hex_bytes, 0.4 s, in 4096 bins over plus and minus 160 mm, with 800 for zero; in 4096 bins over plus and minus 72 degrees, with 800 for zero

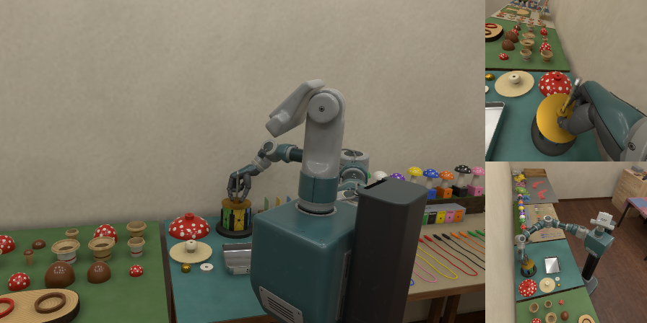R 3 528 1281, -10 93 -36, -96 -1 26, 10, tips 15 29 124, 15 65 125, 7 43 73, -10 40 65, -21 39 58. Base. Camera 653, 1 29 96, 100 -5 0

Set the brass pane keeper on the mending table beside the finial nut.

8097FD7E8800800800FFF8008137FA8007EE7F98018027DF8017FF7DD80180D7EA800800800
